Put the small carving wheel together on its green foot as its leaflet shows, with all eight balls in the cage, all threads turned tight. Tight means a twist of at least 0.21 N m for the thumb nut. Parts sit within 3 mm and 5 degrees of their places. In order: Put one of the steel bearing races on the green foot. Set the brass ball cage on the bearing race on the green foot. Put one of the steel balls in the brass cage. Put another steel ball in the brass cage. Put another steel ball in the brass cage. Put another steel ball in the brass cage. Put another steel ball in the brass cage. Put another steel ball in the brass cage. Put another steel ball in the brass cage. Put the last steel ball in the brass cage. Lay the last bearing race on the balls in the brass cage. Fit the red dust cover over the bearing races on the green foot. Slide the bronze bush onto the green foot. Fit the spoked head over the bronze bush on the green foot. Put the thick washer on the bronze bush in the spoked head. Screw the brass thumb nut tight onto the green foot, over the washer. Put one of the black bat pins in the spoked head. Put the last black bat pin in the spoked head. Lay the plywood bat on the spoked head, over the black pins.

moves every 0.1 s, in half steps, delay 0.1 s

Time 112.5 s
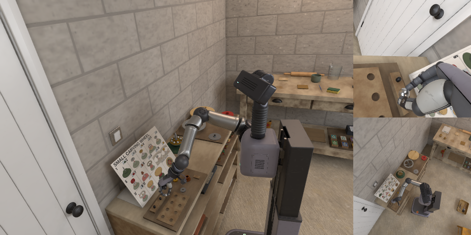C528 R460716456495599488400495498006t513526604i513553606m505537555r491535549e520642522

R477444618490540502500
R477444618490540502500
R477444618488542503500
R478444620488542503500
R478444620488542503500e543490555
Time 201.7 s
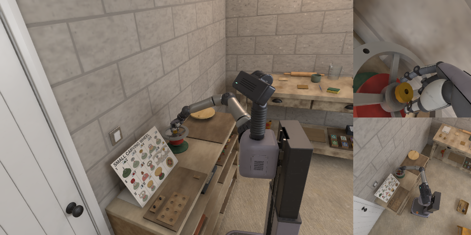C528 R474710590496600497411498545005t499528605i529553606m505537559r492535552e567645566

Rt515509498i491484494
Ri491484494
Rt514510497i490484493
Rt513512496
Rt513515495i493482493
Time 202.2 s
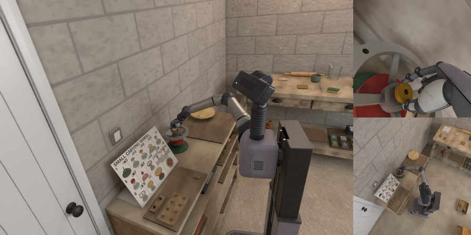C528 R474710591496600497411498545009t504524605i524555607m505537559r492535552e567645566

Rt512517494i495481493
Ri495481493
Rt509519493
hold
Rt501497499i499501500
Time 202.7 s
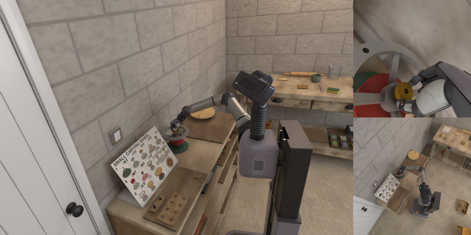C528 R474710591496600497411498545013t515521605i513557606m505537559r492535552e567645566

Rt499495500i499504500
Rt497495500i501504500
Rt492498500i507501500
Rt485502500i513497500
Rt483507500i515493500
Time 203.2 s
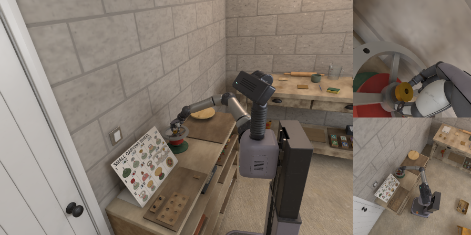C528 R474710590496600497411498545020t512516604i514561606m505537559r492535552e567645566

Rt489509500i510492500
Rt500512499i501489498
Rt510515499i493485496
Rt513517497i489481494
Rt514509499i491484495
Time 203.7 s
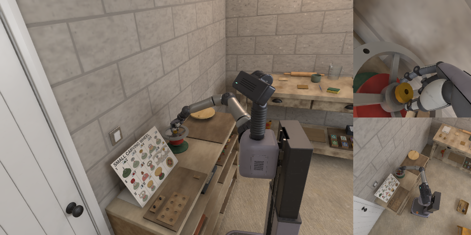C528 R474710590496600497411498545004t499528605i528553606m505537559r492535552e567645566

Rt514509498
Ri491484494
Rt514512496i491484493
Rt514513495i491483492
Rt514515494
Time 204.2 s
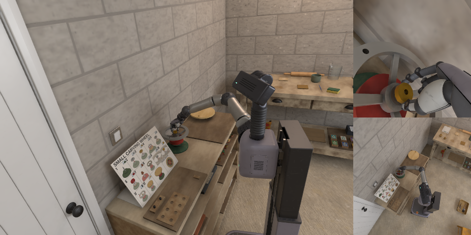C528 R474710591496600497411498545009t504524605i523555606m505537559r492535552e567645566

R503498497t513517494i494482493
hold
hold
Rt502499500i496501500
Rt502496499i497504500
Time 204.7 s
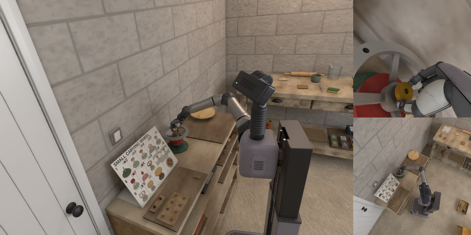C528 R474710591496600497411498545014t513521605i515557606m505537559r492535552e567645566

Rt501496499
Rt496497500i503502500
Rt488500500i510499500
Rt484505500i515495500
Rt486508500i513493500
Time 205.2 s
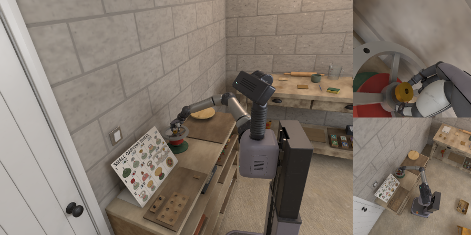C528 R474710590496600497411498545019t506517604i519561606m505537559r492535552e567645566

Rt495510500i505490499
Rt506514499i496486497
Rt513517498i491482495
Rt515510499i491484495
Ri491485495
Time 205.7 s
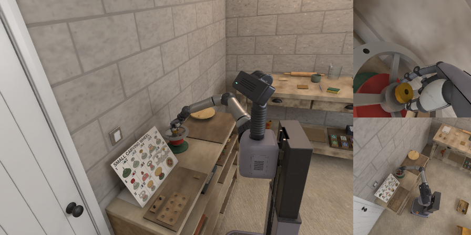C528 R474710590496600497411498545004t500528604i528552606m505537559r492535552e567645566

Rt514510498i490485494
Rt513511497i490484493
Rt514513496
Rt514515495i493483493
Rt513517494i494482493
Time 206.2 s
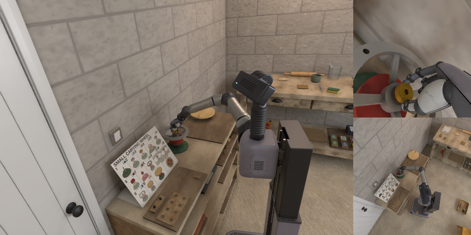C528 R474710590496600497411498545011t505523605i522556606m505537559r492535552e567645566

Rt512518493i495481493
hold
Rt503500499i496499499
Rt501498500i498502500
Rt501496500i499504500
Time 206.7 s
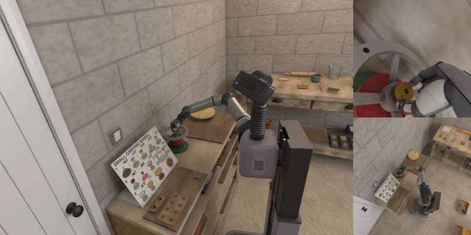C528 R474710591496600497411498545016t513519604i512558606m505537559r492535552e567645566

Rt498497500i502503500
Rt492499500i508500500
Rt485504500i513496500
Rt484507500i514493500
Rt490509499i508491499
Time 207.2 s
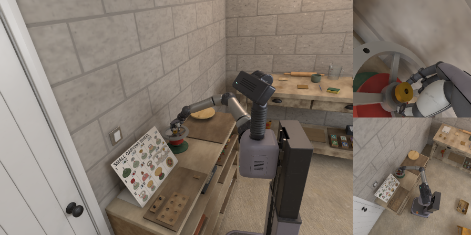C528 R474710590496600497411498545017t502518605i523560606m505537559r492535552e567645566

Rt502512499i500488498
Rt511516498i492484495
Rt514516498i490481494
R503498497t515509499i491484495
hold
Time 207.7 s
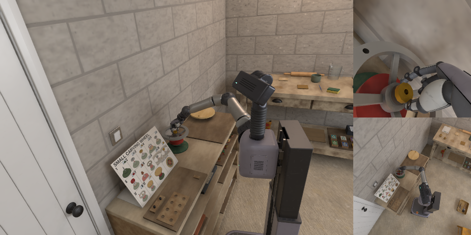C528 R474710591496600497411498545004t499529604i528553606m505537559r492535552e567645566

Rt515510497i490484493
Ri490483493
Rt514513495
Rt514515495i493482493
Rt513516494i494482493
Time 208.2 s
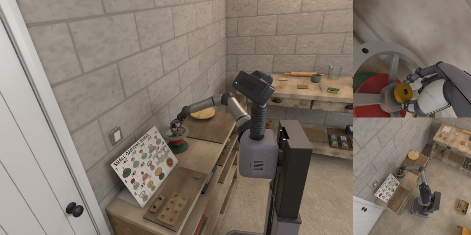C528 R474710591496600497411498545010t504524604i521556606m505537559r492535552e567645566

Rt512517494
hold
Rt503498500i498501500
Rt502495500i499504500
Rt500495500i500504500
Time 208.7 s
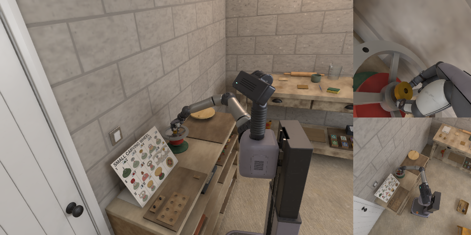C528 R474710591496600497411498545015t513520604i512558606m505537559r492535552e567645566

Rt494497500i505502500
Rt487501500i512498500
Rt484506500i516494500
Rt488508500i511492500
Rt497510500i503490499
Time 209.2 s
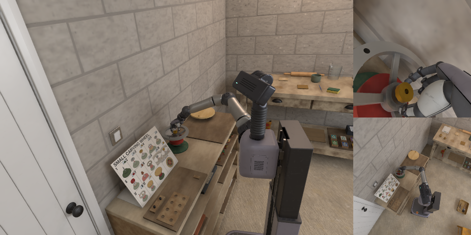C528 R474710590496600497411498545017t502518605i524559606m505537559r492535552e567645566

Rt507515499i494485497
Rt513517497i490481494
Rt515510499i491484495
Rt514509498i491484494
Rt514509498
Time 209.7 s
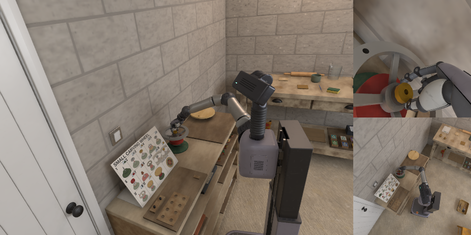C528 R474710591496600497411498545004t500528604i527554606m505537559r492535552e567645566

Rt514511497i491483493
Rt514513496
Rt514514495i492482493
Rt513516494
Rt513517494i495481493
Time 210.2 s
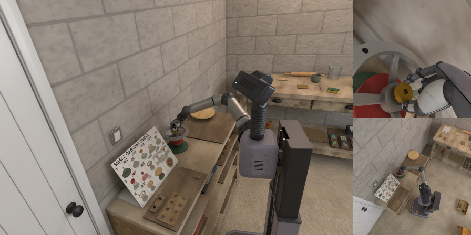C528 R474710591496600497411498545010t505524605i521556607m505537559r492535552e567645566

hold
Rt505498499i497500499
Rt502495499i498503499
Rt502495500i499504500
Rt497496500i502502500
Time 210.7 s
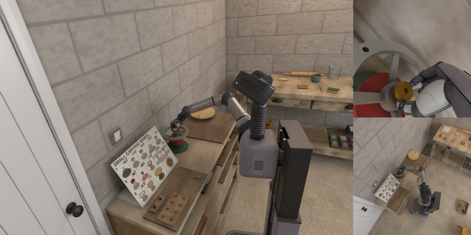C528 R474711591496600497411498545016t513519604i512559606m505537559r492535552e567645566

R501498497t490500500i509499500
Rt484504500i514495500
Rt485508500i514493500
Rt493509500i507492499
Rt504513500i498487498
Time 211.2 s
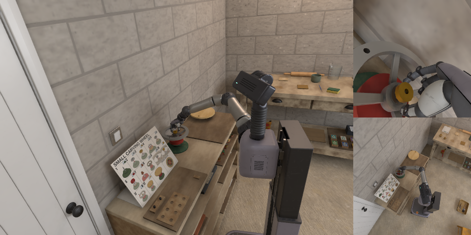C528 R474710590496600497411498545013t497521604i528557606m505537559r492535552e567645566

Rt512516498i491482495
Rt513516497i489481494
Rt514509499i490484495
Rt514509498i491484494
Rt514511497
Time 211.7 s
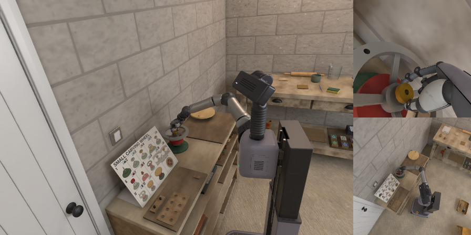C528 R474710590496600497411498545007t502526605i525555607m505537559r492535552e567645566

Rt513513496i493482493
Rt513515495i493482493
Rt512516494i493482493
hold
Rt509519493
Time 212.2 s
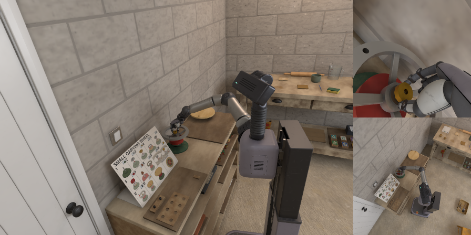C528 R474710591496600497411498545012t509522605i519557607m505537559r492535552e567645566

Ri499480493
Rt502497499i497501499
Rt501495500i497504500
Rt498495500i500504500
Rt492498500i506501500
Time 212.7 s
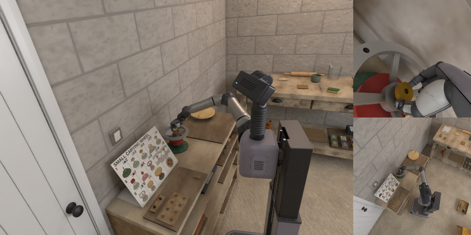C528 R474710591496600497411498545017t514519604i512560606m505537559r492535552e567645566

Rt486502500i513497500
Rt484507500i515493500
Rt489509500i510492500
Rt499511499i501489498
Rt509515499i493484496
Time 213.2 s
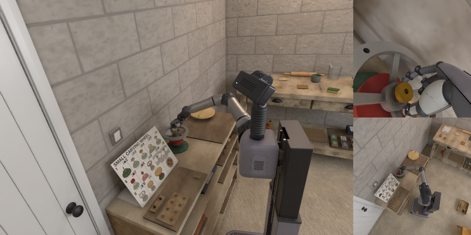C528 R474710590496600497411498545010t496523605i529555606m505537559r492535552e567645566

Rt514517498i490481494
Rt514509499i491485495
Rt514509498
Rt514510497i490485493
Rt514512496
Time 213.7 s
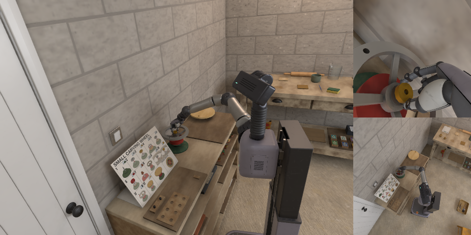C528 R474710591496600497411498545005t502527605i527553606m505537559r492535552e567645566

Ri491483493
Rt513515494
Rt512517494i494482493
Rt511518493
Ri498481494
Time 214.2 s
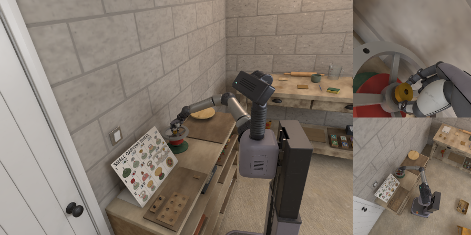C528 R474710591496600497411498545013t509521605i517557606m505537559r492535552e567645566

Rt503499500i497500500
Rt501496500i498504500
Rt499495500
Rt495497499i504502499
Rt488500500i510499500
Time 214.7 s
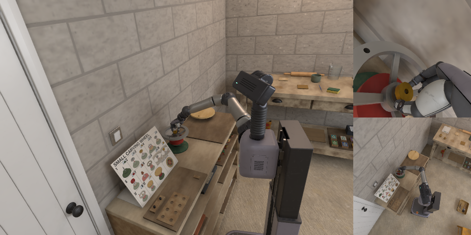C528 R474710590496600497411498545019t514517604i512561606m505537559r492535552e567645566

Rt484505500i515495500
Rt486508500i513493500
Rt495510500i505490499
Rt506514499i496486497
Rt512517498i490482495
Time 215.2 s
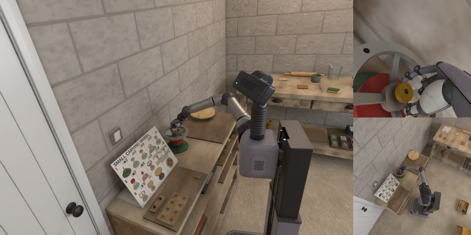C528 R474710590496600497411498545010t497523604i529555606m505537559r492535552e567645566

Rt515510499
Rt514510499i491485495
Rt514510498
Rt513512496i491484493
Rt514513496
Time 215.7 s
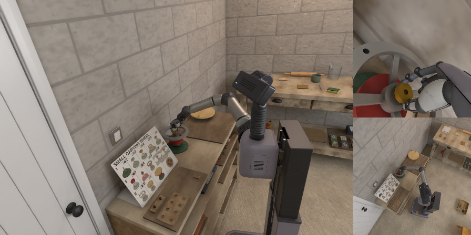C528 R474710591496600497411498545007t502525605i526554606m505537559r492535552e567645566

Rt514515495
Rt513517494i494482493
hold
Rt510519493
Rt504500499i496500499
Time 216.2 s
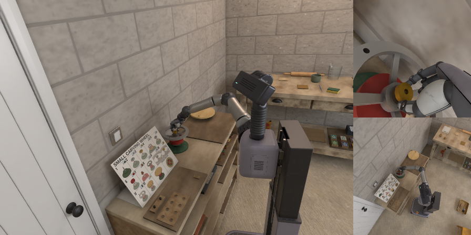C528 R474710590496600497411498545014t511521605i515557606m505537559r492535552e567645566

R501498497t502497500i497502500
Rt502496500i498504500
Rt498497500i501503500
Rt492499500i508500500
Rt485504500i514496500
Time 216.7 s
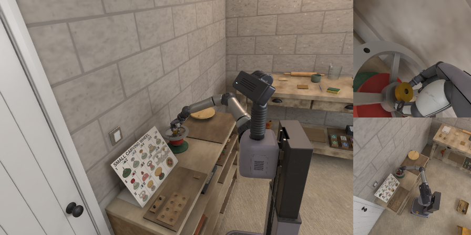C528 R474710590496600497411498545020t514517604i512561606m505537559r492535552e567645566

Rt484507500i515493500
Rt490509499i508491499
Rt501512499i499488498
Rt511516498i492484495
Rt514516498i490481494
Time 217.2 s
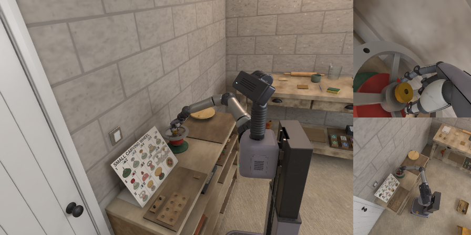C528 R474710590496600497411498545007t497526604i529554606m505537559r492535552e567645566

Rt515509499i491485495
hold
Rt514510498i490484494
Rt514512496i491483493
Rt514513495i492483493
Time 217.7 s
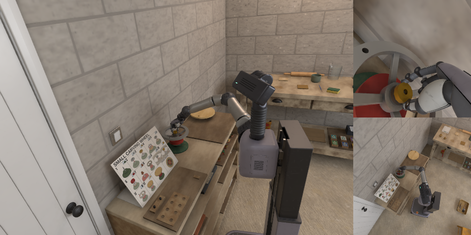C528 R474710591496600497411498545007t502526605i524555606m505537559r492535552e567645566

Rt514515494
Rt513516494i495482493
Rt512517494i496481493
hold
Rt504497500i496501500
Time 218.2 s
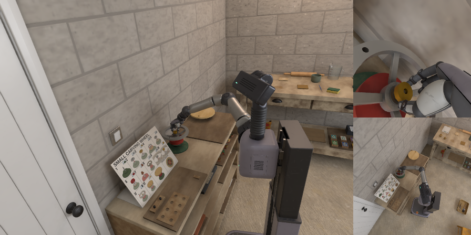C528 R474711591496600497411498545012t510522604i516557606m505537559r492535552e567645566

Rt502495500i498504500
Rt500495500i499504500
Rt495497500i505502500
Rt488501500i512498500
Rt484506500i515494500
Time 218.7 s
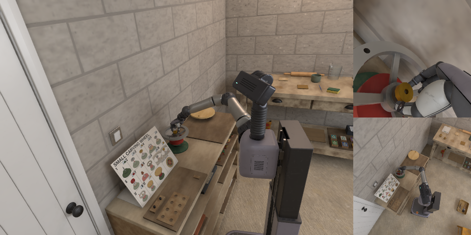C528 R474710590496600497411498545020t510516604i515561606m505537559r492535552e567645566

Rt487509500i511492500
Rt497511500i503490499
Rt508515499i495486496
Rt513517498i490481494
Rt515510499i491484495
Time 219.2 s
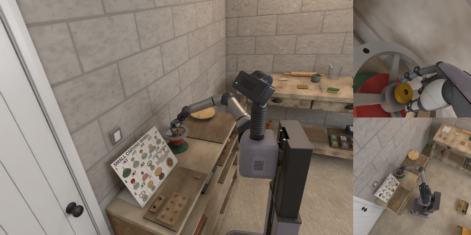C528 R474711591496600497411498545004t499528605i528553606m505537559r492535552e567645566

Rt514509498
Rt514509498i491484494
Rt514511497i491483493
Rt514512496i491483493
Rt514514495
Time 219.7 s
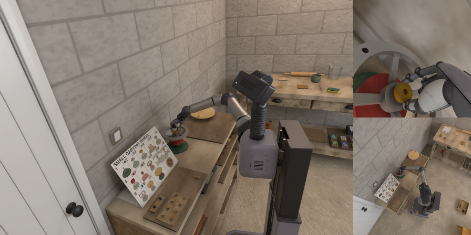C528 R474711591496600497411498545008t503525605i523555606m505537559r492535552e567645566

Rt513515494i494482493
Rt512517494i496481493
hold
Rt504498500i497500500
Rt503496500i499503500
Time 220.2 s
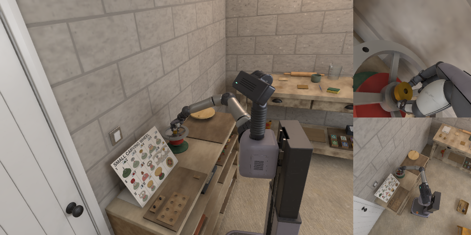C528 R474711591496600497411498545013t512522605i513557606m505537559r492535552e567645566

Rt502495500i499504500
R500498496t498496499i503503499
Rt490499499i509500499
Rt484504500i514495500
Rt485508500i514493500
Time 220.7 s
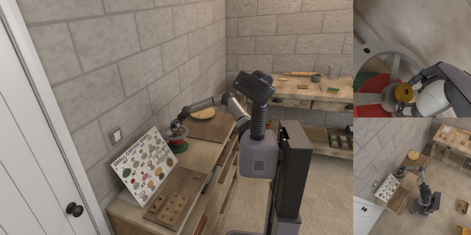C528 R474711590496600497411498545020t510516604i516561605m505537559r492535552e567645566

Rt493509500i507491500
Rt504513500i498488498
Rt512516498i491482495
Rt512516497i489481493
Rt514510499i490484495
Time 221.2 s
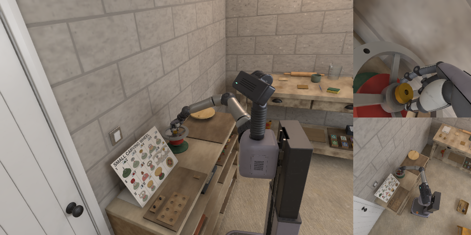C528 R474711590496600497411498545004t499528604i528553606m505537559r492535552e567645566

Rt514509498i490484494
Rt514511497
Rt513513496i492483493
Rt513515495
Rt512517494i493482493
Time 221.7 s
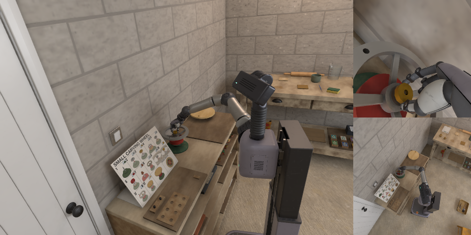C528 R474711591496600497411498545011t506523605i521556606m505537559r492535552e567645566

Rt511518493
hold
Rt506519493
Rt500498500i499502500
Rt499495500i499504500
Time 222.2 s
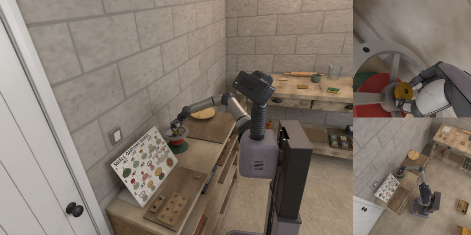C528 R474711591496600497411498545013t516521604i513557606m505537559r492535552e567645566

Rt497495500i501504500
Rt492498500i507501500
Rt486502500i513497500
Rt484507500i515493500
Rt488509499i509492499
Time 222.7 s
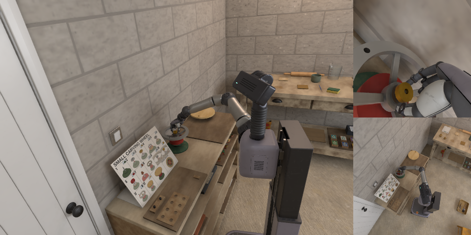C528 R474711590496600497411498545019t507517605i519560606m505537559r492535552e567645566

Rt499511499i501489498
Rt509515499i493485496
Rt513517498i490482494
Rt514510499i491485495
hold
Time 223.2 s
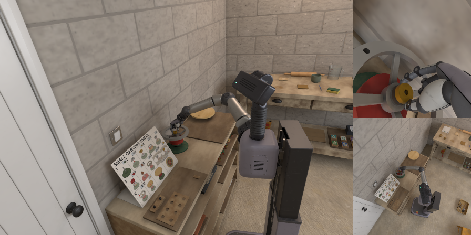C528 R474711590496600497411498545004t500528604i527552606m505537559r492535552e567645566

Rt514510497i491485494
Rt514512496
Rt514513495i492483493
Rt513515495i493483493
Rt513517494
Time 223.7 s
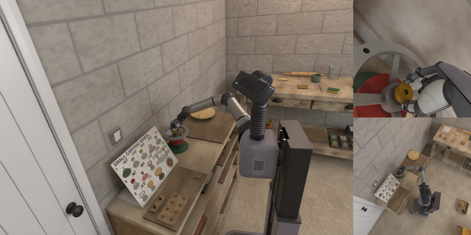C528 R474711591496600497411498545010t505524604i522555606m505537559r492535552e567645566

Ri495481494
hold
Rt503499500i497500500
Rt500496499i499503499
Rt500495499i500504499
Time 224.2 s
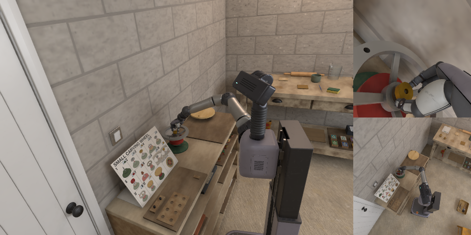C528 R474711590496600497411498545014t514520605i512558606m505537559r492535552e567645566

Rt495497499i504502499
R501498497t488501500i510499500
Rt484506500i515495500
Rt486508500i513493500
Rt495510500i505490500
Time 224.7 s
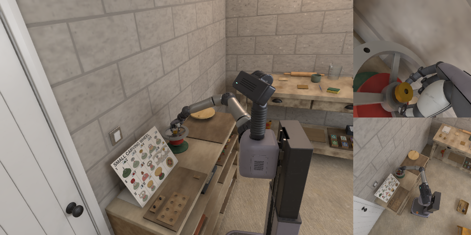C528 R474711590496600497411498545016t500519604i525559606m505537559r492535552e567645566

Rt505513500i496487498
Rt512517498i490482495
Rt515510499
Ri492485495
Rt514510498i492484494
